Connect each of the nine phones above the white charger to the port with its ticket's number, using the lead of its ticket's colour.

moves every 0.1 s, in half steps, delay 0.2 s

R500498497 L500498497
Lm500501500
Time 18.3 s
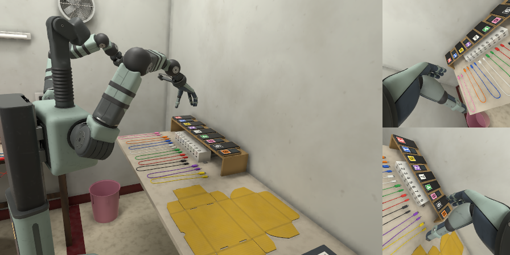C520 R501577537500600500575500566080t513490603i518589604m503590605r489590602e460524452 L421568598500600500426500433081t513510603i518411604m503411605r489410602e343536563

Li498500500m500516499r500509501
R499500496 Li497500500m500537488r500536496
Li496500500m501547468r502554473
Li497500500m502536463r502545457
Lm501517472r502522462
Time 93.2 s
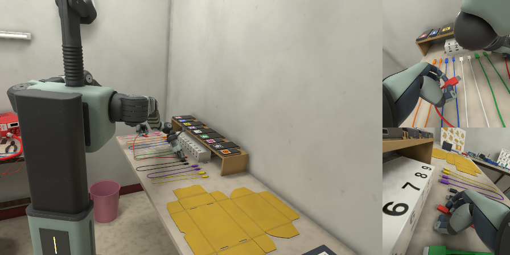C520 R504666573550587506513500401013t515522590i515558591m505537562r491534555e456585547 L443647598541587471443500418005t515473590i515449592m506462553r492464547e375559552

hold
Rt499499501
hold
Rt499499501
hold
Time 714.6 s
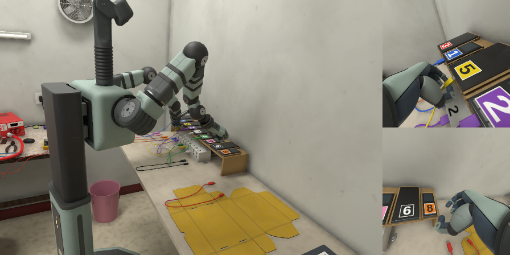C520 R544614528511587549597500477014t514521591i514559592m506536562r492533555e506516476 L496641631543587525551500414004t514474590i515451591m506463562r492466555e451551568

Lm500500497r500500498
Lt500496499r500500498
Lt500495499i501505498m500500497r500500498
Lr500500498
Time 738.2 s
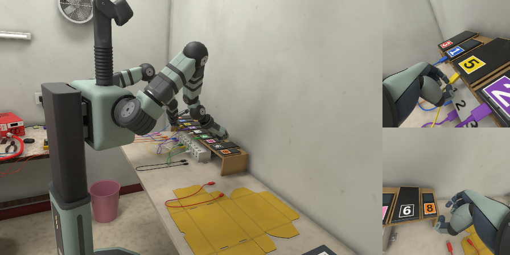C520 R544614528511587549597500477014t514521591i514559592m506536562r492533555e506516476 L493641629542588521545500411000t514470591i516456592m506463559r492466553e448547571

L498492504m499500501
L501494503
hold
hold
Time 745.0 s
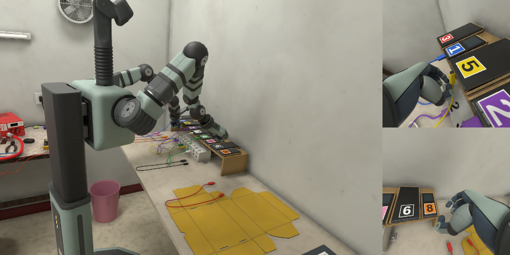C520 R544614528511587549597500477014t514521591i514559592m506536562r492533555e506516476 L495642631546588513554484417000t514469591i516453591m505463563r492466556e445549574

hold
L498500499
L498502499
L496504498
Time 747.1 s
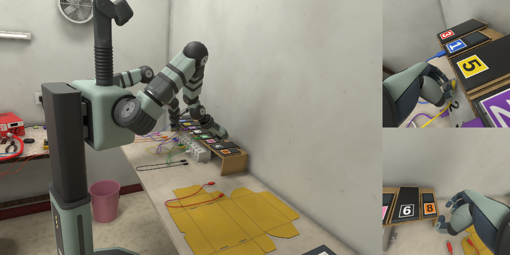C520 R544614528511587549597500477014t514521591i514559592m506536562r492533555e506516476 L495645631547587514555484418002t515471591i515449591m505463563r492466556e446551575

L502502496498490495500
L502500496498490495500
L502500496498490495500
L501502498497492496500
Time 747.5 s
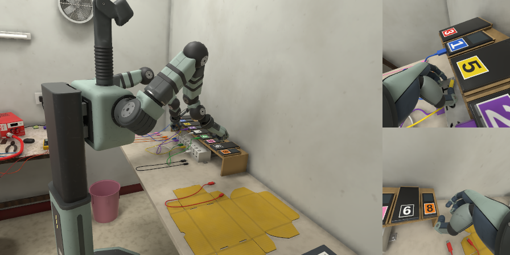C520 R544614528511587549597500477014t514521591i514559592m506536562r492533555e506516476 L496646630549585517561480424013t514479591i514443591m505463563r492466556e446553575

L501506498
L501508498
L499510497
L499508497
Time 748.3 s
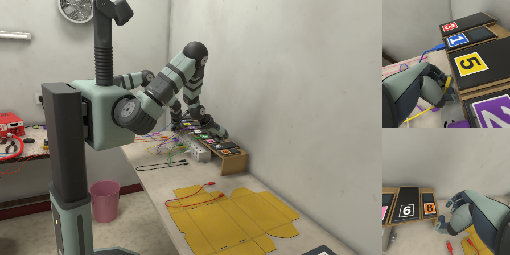C520 R544614528511587549597500477014t514521591i514559592m506536562r492533555e506516476 L497649630550585518564477427013t514478591i514443591m505463563r492466556e447557575

Li500499501
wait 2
Li499499501
hold
L496500498t500498499i500501500
Lt500495500i500505500
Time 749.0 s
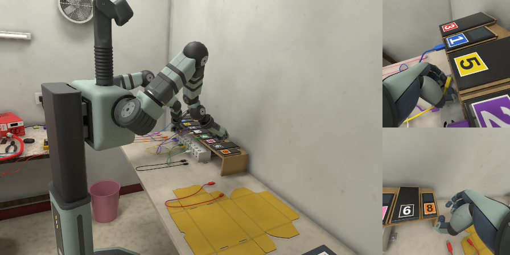C520 R544614528511587549597500477014t514521591i514559592m506536562r492533555e506516476 L497649630550585518564477427013t514478591i515443591m505463563r492466556e447557575

L496498500
Li500505500
L497498501i501505500
L497498501i501505500
L496500500t501498500i501505500
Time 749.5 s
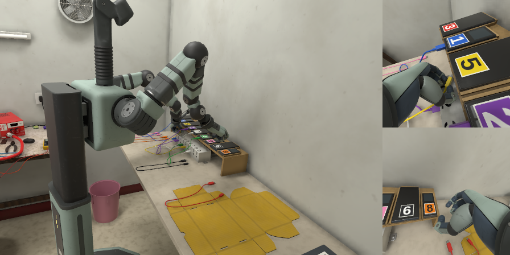C520 R544614528511587549597500477014t514521591i514559592m506536562r492533555e506516476 L497649630550585518564477427006t514474591i515447592m505464562r492466556e447557575

Lt500503500i500506500
Lt500501499i500501499
L498498499t500498498i500502498m500500499r500500498
Lt501493498i501504497m500500497
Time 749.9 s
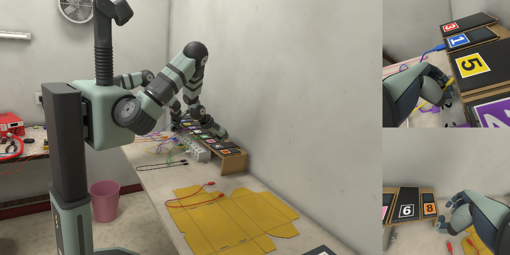C520 R544614528511587549597500477014t514521591i514559592m506536562r492533555e506516476 L496649631550585518564477427004t515474591i515452592m505464562r492466556e447557575

L498498499r500500497
Lt500496499i501504498m500500497
Li501505498m500500497r500500498
Lt500497499r500500498
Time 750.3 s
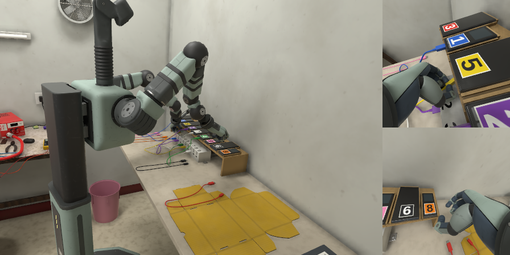C520 R544614528511587549597500477014t514521591i514559592m506536562r492533555e506516476 L496649631550585518564477427001t515472590i516454591m505463560r492466554e447557575

Lm500500497r500500498
L496498498t501495498i501505497r500500498
L486490493t501494498i501506497m500500497r500500498
L470482487r500500498
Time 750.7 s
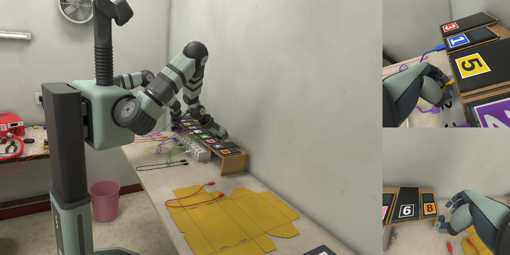C520 R544614528511587549597500477014t514521591i514559592m506536562r492533555e506516476 L496649631550585518564477427000t515472590i516454591m505463557r492466551e447557575

L447482480504504500500i501507497m500500498r500499498
L426490474507508504500m500499498r500499498
L412506470510512507500
L407522467513516511500
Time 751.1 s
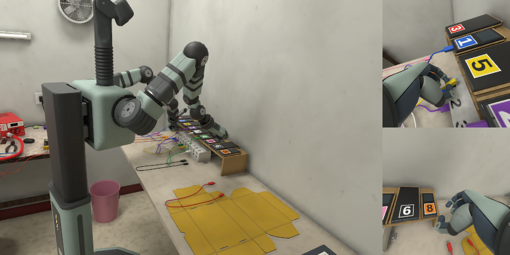C520 R544614528511587549597500477014t514521591i514559592m506536562r492533555e506516476 L490647628550584518563478426000t515471590i517454592m505463554r492466549e444550577

L408534465514520512500i500506496r500499499
L414538466515520510500
L429540471514516507500
L444538479511514505500
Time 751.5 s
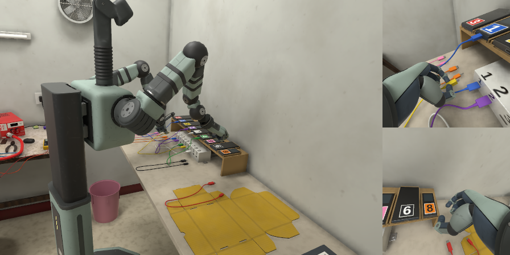C520 R544614528511587549597500477014t514521591i514559592m506536562r492533555e506516476 L471651621547586520555490417000t515471590i517455592m505462553r492465547e440546579

L459534484507510504500
L474526489504504502500
L487514496
L495504497
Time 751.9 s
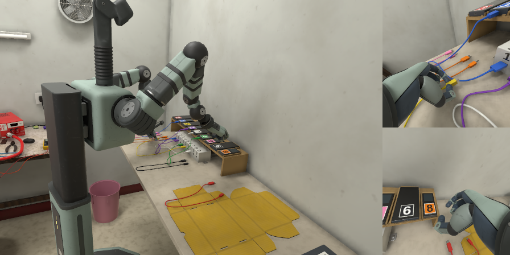C520 R544614528511587549597500477014t514521591i514559592m506536562r492533555e506516476 L458659617545586522546499411000t515471590i517455592m505462553r492464547e442553580

hold
hold
hold
L499502497
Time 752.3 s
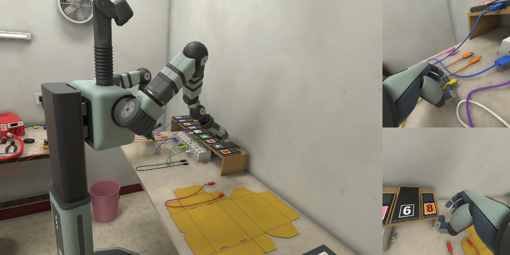C520 R544614528511587549597500477014t514521591i514559592m506536562r492533555e506516476 L456661616545586523545500411000t515471590i517455592m505462553r492464547e442555580

L498506499
L500508500
L500508500
L499506497
L499504497
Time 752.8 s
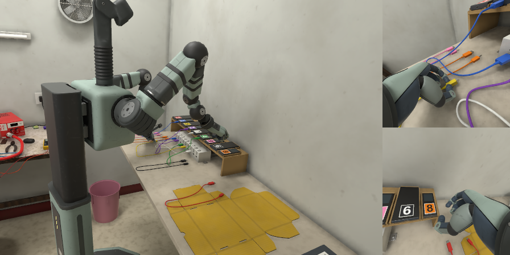C520 R544614528511587549597500477014t514521591i514559592m506536562r492533555e506516476 L456663616545586523545500411000t515471590i517455592m505462553r492464547e442556580

L498504499
L498504499
L498504499
L499504497
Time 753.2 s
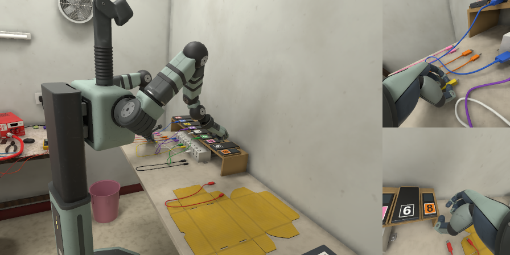C520 R544614528511587549597500477014t514521591i514559592m506536562r492533555e506516476 L456664616545586523545500411000t515471590i517455592m505462553r492464547e443558580

L498498499
hold
L498498499t502494498i500507495
hold
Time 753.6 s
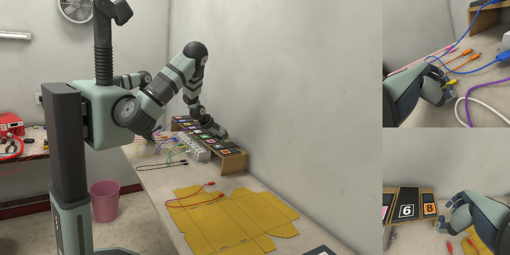C520 R544614528511587549597500477014t514521591i514559592m506536562r492533555e506516476 L456665616545586523545500411000t515471590i517455592m505462553r492464547e443558580

hold
hold
Lt501495498i501506496
Lt500498499i500502498
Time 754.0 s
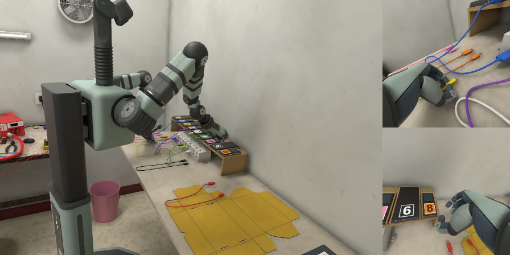C520 R544614528511587549597500477014t514521591i514559592m506536562r492533555e506516476 L456664616545586523545500411001t516472590i516455592m505462553r492464547e443558580

Lt500501500i500499500
hold
Lt500501500i500499500
Lt500501500i500499500
Lt500503500i499498500
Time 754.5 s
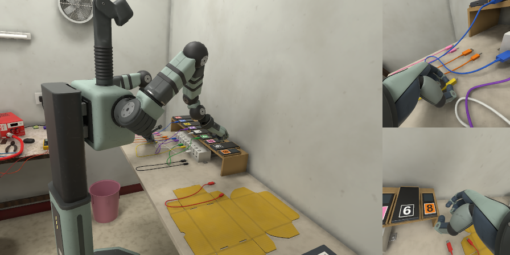C520 R544614528511587549597500477014t514521591i514559592m506536562r492533555e506516476 L456665616545586523545500411002t516473590i516453592m505462553r492464547e443558580

Lt500506500i499493500m500501502r500501502
Lt499505500m500500505r500501504
Lt499502500m500500506r500501504
Lt499499500m500500505r500501505
Lt500498500m500500505r500501504
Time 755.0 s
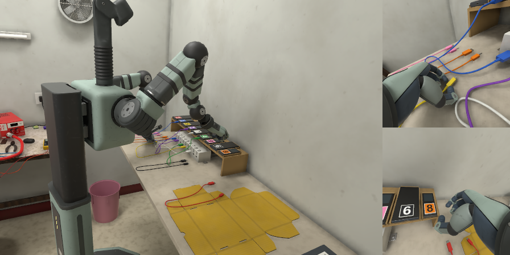C520 R544614528511587549597500477014t514521591i514559592m506536562r492533555e506516476 L456664616545586523545500411010t515478590i515447592m505463555r492465549e443558580

L499498497t500498500m500500502r500501504
L500498496m500500502
L502498492
L504496488
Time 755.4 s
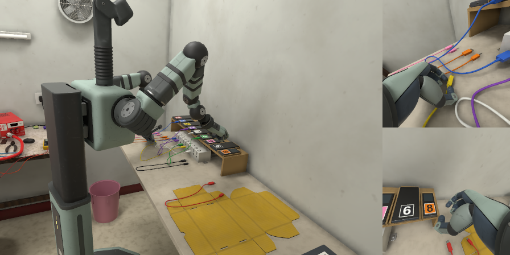C520 R544614528511587549597500477014t514521591i514559592m506536562r492533555e506516476 L456664616545586523545500411010t515477590i514446592m505463560r492466553e443558580

L504492487m500500501
L504490487m500500501
L504492487
L503488490
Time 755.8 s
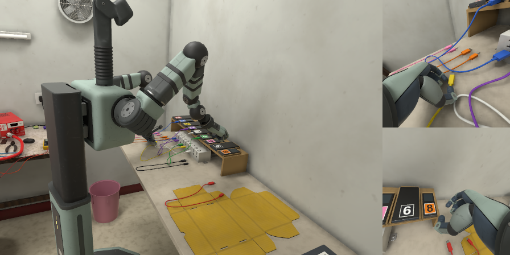C520 R544614528511587549597500477014t514521591i514559592m506536562r492533555e506516476 L457664614545586523546500411009t515476590i514445592m505463561r492466555e444558579

L500484496
L497480501
L495476506
L495482506
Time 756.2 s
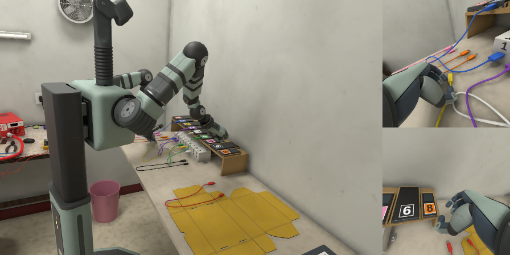C520 R544614528511587549597500477014t514521591i514559592m506536562r492533555e506516476 L458661612545586523545500411009t515476590i514445592m505463562r492466555e444556578

hold
hold
hold
L500500500502486501500t500502500i500498500
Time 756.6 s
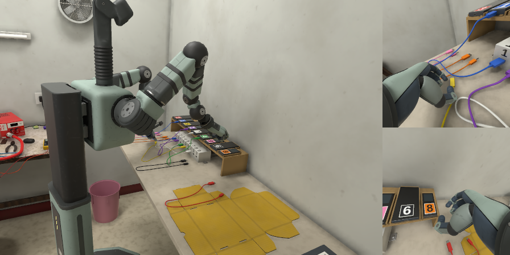C520 R544614528511587549597500477014t514521591i514559592m506536562r492533555e506516476 L458658613545586523546500411009t515476590i514445592m505463562r492466555e443552579

L499502502501470503500
L499502502499464502500
L501500503500464500500
L501500503500464500500
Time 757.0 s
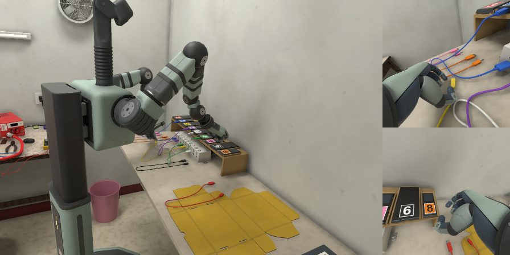C520 R544614528511587549597500477014t514521591i514559592m506536562r492533555e506516476 L457658614541587528555500416011t515477590i515444592m505463562r492466555e444554577

L499502502499464502500
L501500503499464502500
L501500503500464500500
L501502503500464500500
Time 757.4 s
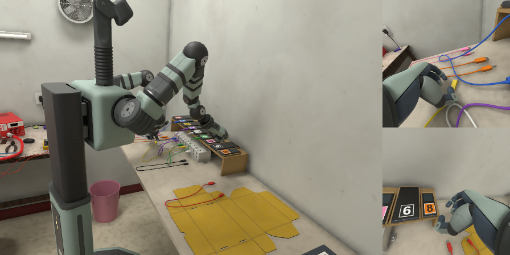C520 R544614528511587549597500477014t514521591i514559592m506536562r492533555e506516476 L457659615532587537576500435011t515477590i514443592m505463562r492466555e446557576

L501502503499464502500
L500500504499464502500
L500500504500464500500
L500502504498464499500
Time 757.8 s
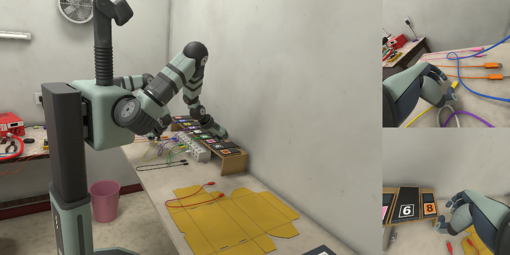C520 R544614528511587549597500477014t514521591i514559592m506536562r492533555e506516476 L458659616518588545592501461011t515477590i514443592m505463562r492466555e448561574

L498502504498464499500
L498500504500464500500e519532480
L500500504499466502500
L502500501500480500500e513524479
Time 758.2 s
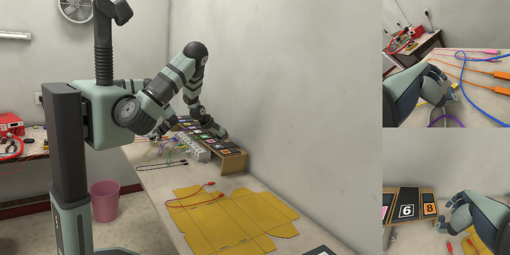C520 R544614528511587549597500477014t514521591i514559592m506536562r492533555e506516476 L457660618505588547599500489011t515477590i514443592m505463562r492466555e450567573

hold
hold
L496498500500500500500
hold
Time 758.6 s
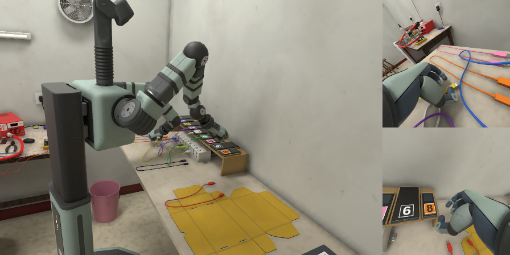C520 R544614528511587549597500477014t514521591i514559592m506536562r492533555e506516476 L458660618499588548600500501011t515477590i514443592m505463562r492466555e452571570

L498500499
L499508497500496500500
L499516493500490500500
L499518493500492500500
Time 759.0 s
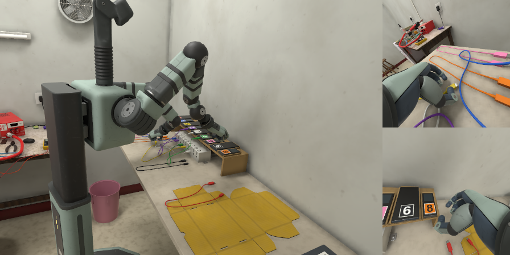C520 R544614528511587549597500477014t514521591i514559592m506536562r492533555e506516476 L458660618499588547600500502011t515477590i514443592m505463562r492466555e453571569

L497518496500496500500
L496512498
L498508499
L498506499
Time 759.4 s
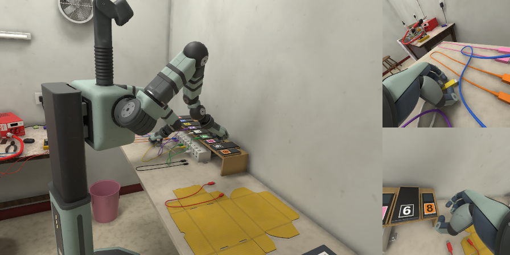C520 R544614528511587549597500477014t514521591i514559592m506536562r492533555e506516476 L458664617496588547600501507011t515477590i514443592m505463562r492466555e453577568

L496504498
hold
Lt500498500i500502500
Lt499495500i500505500
hold
Li500505500
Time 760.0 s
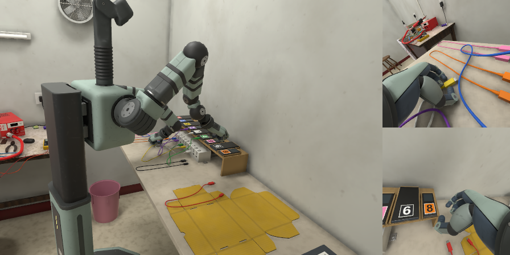C520 R544614528511587549597500477014t514521591i514559592m506536562r492533555e506516476 L458666618496588547600501507011t515477590i515444591m505463562r492466555e453579567

L496502498i501505500
Li501505500
Lt500498500i501505500
Lt500501500i500501499
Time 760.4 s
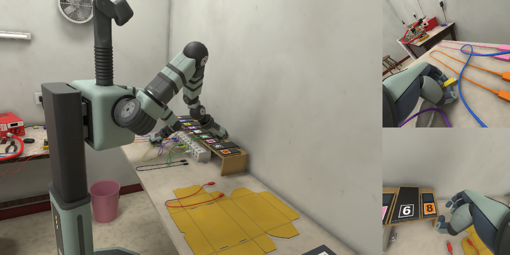C520 R544614528511587549597500477014t514521591i514559592m506536562r492533555e506516476 L458666617496588547600501507004t515473590i515450592m505463562r492466555e453579567

Lt500498499i500502498m500500498r500500498
Lt500497498i500503497m500500497
Lt500495498i501504498r500500497
Lm500500497
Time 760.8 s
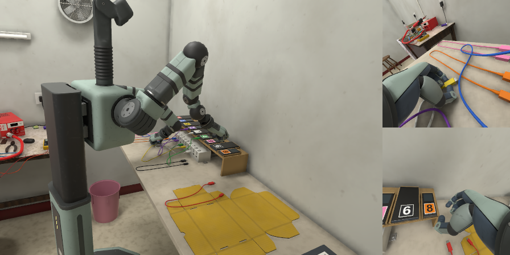C520 R544614528511587549597500477014t514521591i514559592m506536562r492533555e506516476 L458666617496588547600501507003t515474590i516452591m505463562r492466555e453579567

Lt500496499r500500498
Li500504499m500500497r500500498
Lr500500498
hold
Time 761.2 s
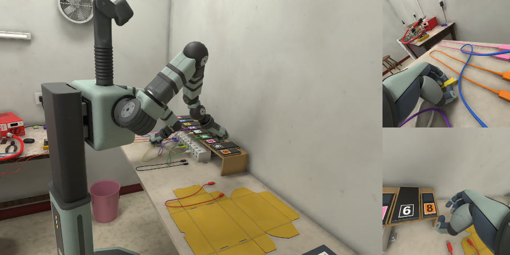C520 R544614528511587549597500477014t514521591i514559592m506536562r492533555e506516476 L458666617496588547600501507003t515473589i516452591m505463558r492466552e453579567

Lm500500498r500500498
hold
hold
L498486499498504499500t500493497i501506497m500499498r500499499
L500472500498512499500t501491496i502508496
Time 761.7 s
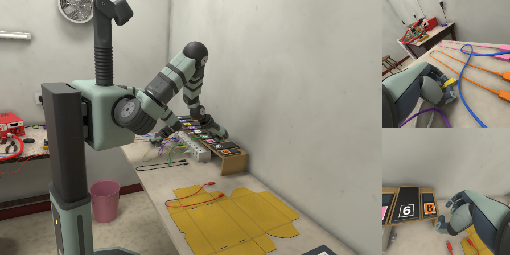C520 R544614528511587549597500477014t514521591i514559592m506536562r492533555e506516476 L458666618496588547600501507003t515473590i515452591m505463555r492466549e453579567

L499462502500522500500i502509495r500499499
L500462500499532502500t500493498i501507497r500499499
L504462500499538502500t500496499i500504498
L507464504499538502500r500499499
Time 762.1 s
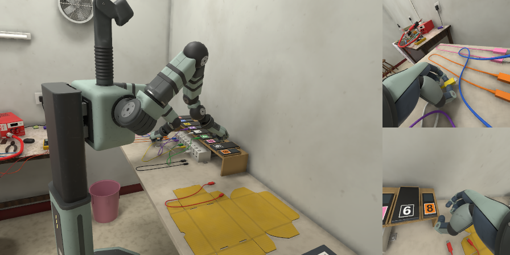C520 R544614528511587549597500477014t514521591i514559592m506536562r492533555e506516476 L458662618499588547600501500003t515473590i516452591m505462553r492465548e453571569

L509466504499536502500
L513470504498536504500
L517472506498538504500
L519472507499538502500
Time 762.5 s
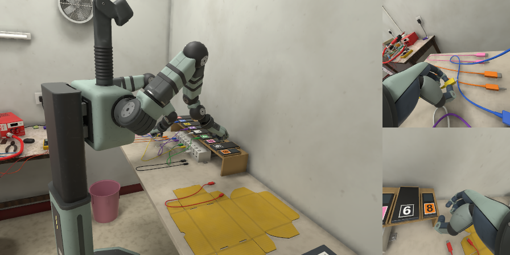C520 R544614528511587549597500477014t514521591i514559592m506536562r492533555e506516476 L461653618512589544595502469003t515473590i516452592m505462553r492464547e451559571

L519472507499536502500
L521474508499536502500
L523476507499538502500
L523478507499538502500
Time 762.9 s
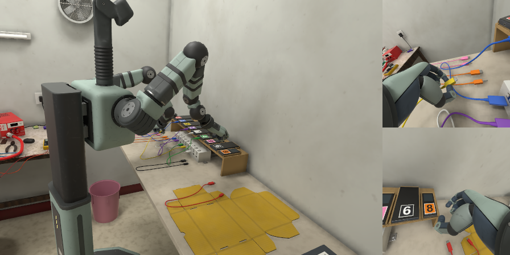C520 R544614528511587549597500477014t514521591i514559592m506536562r492533555e506516476 L465648620521590539584504447003t515473590i516452592m505462553r492464547e449550570

L524478510501536503500
L526480511501536503500
L526482511500538500500
L530484513500536500500
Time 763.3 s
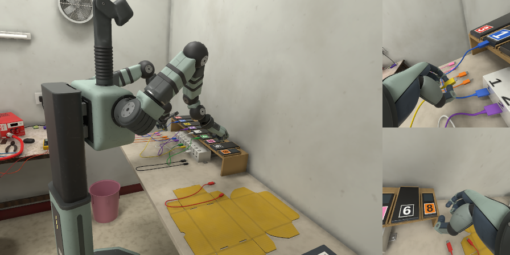C520 R544614528511587549597500477014t514521591i514559592m506536562r492533555e506516476 L471643622530590531563505423003t515473590i516452592m505462553r492464547e447544570

L541486516499528502500
L554488522502518501500
L557494524500508500500
L554498522
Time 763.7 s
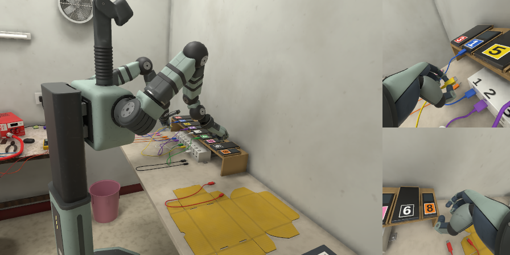C520 R544614528511587549597500477014t514521591i514559592m506536562r492533555e506516476 L479640625536591522541506409003t515473590i516452592m505462553r492464547e445540570

L538498517
L524498510
L512498504
hold
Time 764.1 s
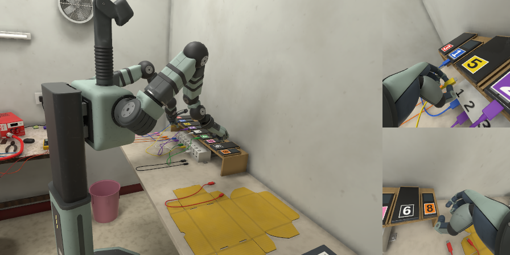C520 R544615528511587549597500477014t514521591i514559592m506536562r492533555e506516476 L491639630536591520538506408003t515473590i516452592m505462553r492464547e447545570

hold
hold
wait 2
L496500500
hold
